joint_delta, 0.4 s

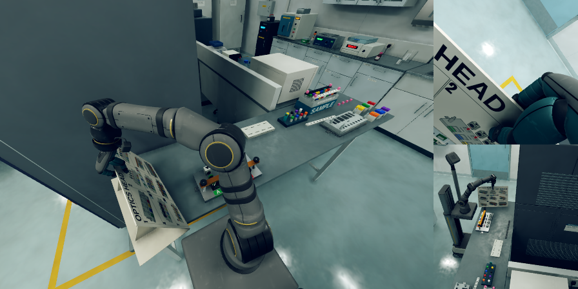R joints 8 27 58 77 -6 76 -53, 394 280 262, 5 -29 -96, -15 94 -29, 0, tips 13 32 103, 18 41 105, 3 43 104. Torso joints 583. Base. Camera 12 123 677, 62 -31 -72, -45 -89 0

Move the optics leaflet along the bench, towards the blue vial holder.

R478484488418502568557500t504528486i497479488m501491495 B500500500
